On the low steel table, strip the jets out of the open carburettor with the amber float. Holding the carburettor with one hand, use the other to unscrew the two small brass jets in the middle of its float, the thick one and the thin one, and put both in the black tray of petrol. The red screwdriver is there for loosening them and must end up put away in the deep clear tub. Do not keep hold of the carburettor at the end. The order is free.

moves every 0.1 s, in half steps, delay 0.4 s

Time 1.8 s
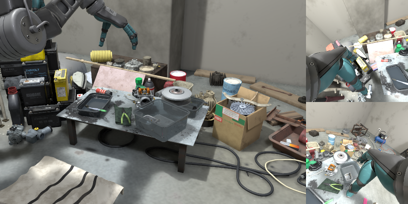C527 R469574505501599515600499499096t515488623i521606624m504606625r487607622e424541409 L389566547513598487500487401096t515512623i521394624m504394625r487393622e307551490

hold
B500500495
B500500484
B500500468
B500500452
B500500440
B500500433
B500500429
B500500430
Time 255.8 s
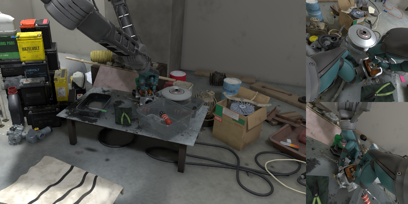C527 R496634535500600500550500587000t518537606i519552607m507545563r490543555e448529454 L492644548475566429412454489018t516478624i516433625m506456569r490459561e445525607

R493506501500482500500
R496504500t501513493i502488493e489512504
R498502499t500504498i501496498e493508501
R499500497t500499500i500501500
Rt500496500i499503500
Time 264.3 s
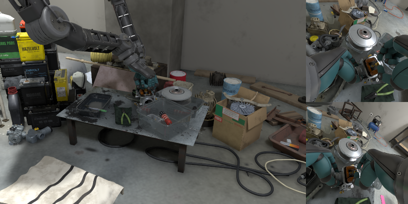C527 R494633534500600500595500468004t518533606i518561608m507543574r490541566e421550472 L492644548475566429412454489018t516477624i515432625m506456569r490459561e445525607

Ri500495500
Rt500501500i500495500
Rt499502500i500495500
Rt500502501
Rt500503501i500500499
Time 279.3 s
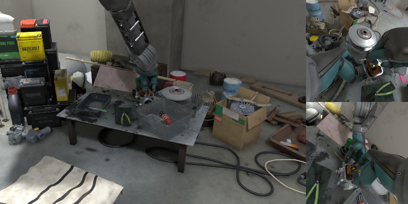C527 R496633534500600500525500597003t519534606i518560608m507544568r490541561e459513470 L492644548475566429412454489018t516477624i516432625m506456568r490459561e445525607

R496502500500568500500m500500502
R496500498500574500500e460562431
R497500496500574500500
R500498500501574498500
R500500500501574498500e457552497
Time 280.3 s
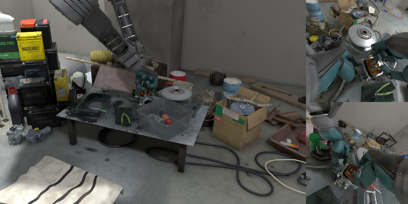C527 R495633533500600500595500533005t518533607i518561608m506544574r490540565e445532456 L492644548475566429412454489018t516477624i516432625m506456568r490459561e445525607

R495502502500554500500
R497502501498526499500
hold
hold
hold
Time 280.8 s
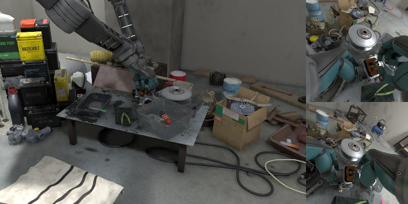C527 R494633533499600500595501470005t518533607i518561608m506544574r490540565e439539467 L492644548475566429412454489018t515477624i516432625m506456568r490459561e445525607

hold
hold
hold
R501500503
R502498505t500505500i501495500
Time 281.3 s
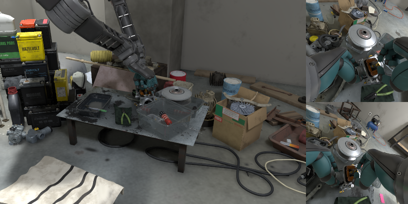C527 R494633533500600500595500468005t518533607i518561608m506544574r490540565e438539469 L492644548475566429412454489018t515477624i516432625m506456568r490459561e445525607

hold
Ri500495500
R499502502i500495500
Ri500495500
Rt500498499i500498499
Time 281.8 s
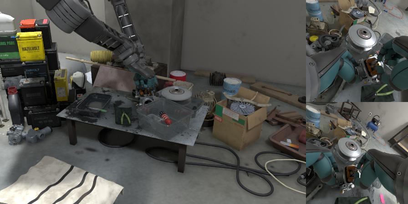C527 R494633534500600500595500468000t518536607i519558608m506544574r490540565e439539469 L492644548475566429412454489018t515477624i516432625m506456568r490459561e445525607

Rt500500498i500497497m500500499r500500499
Rt500502498i501496497m500500498r500500498
Rt500504498i501495498m500500497
R497502501t501505498m500500497r500500498
R496504503t501506498i501495498r500500498e504496502
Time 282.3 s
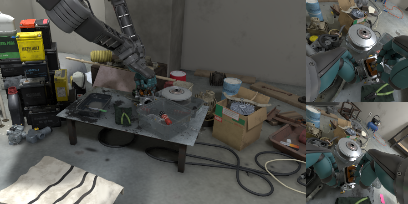C527 R494633534500600499595500468000t518537606i519553607m506544574r490540565e439539469 L492644548475566429412454489018t515477624i516432625m506456568r490459561e445525607

R496506503i501494497m500500498r500501498
Rt501507497m500500498r500501498
Ri501493496m500500498
Rt501508496i501492496r500500499
R496506503500496500500t501509496m500500499r500500499
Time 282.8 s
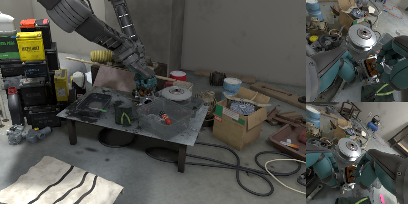C527 R494633534500600500595500468000t518537606i519553607m506544570r490541562e439539470 L492644548475566429412454489018t515477624i516432625m506456568r490459561e445525607

R496506503500474500500i502491495
R497506501500452500500t501510495m500500499r500500499
R498506499500442500500
R500508500499440502500t501511495i502490494m500500499e520478461
R498506504499438502500t501512494i502489493r500500499e521474466
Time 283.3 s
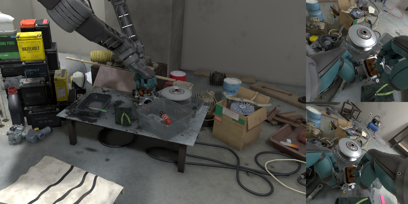C527 R494633534500600500597500475000t518537606i519553607m506544568r490541560e440538468 L492644548475566429412454489018t515477624i516432625m506456568r490459561e445525607

R498506504500438500500
R498506504500438500500t501513493i502488492m500500499r500501499
R497508501500438500500e526468484
R499508502499438502500t501514492i502487491m500501498r500501499
R498508504499438502500
